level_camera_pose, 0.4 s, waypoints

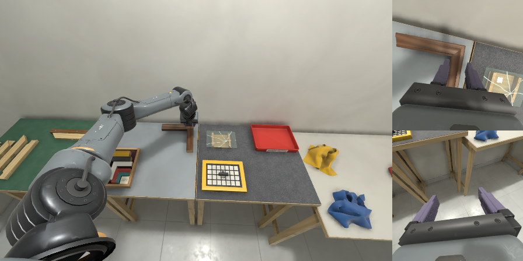R 301 784 -179, 37 52 77, 93 -14 -35, 94. L -37 726 691, 0 92 38, 100 0 0, 39. Base. Head 63 49. Camera 824, 0 75 66, 100 0 0
R575696205537552577593486465094 L491681423500592538600500500039 B500500500 E500500

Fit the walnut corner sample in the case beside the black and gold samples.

L491697423500593537600501500058
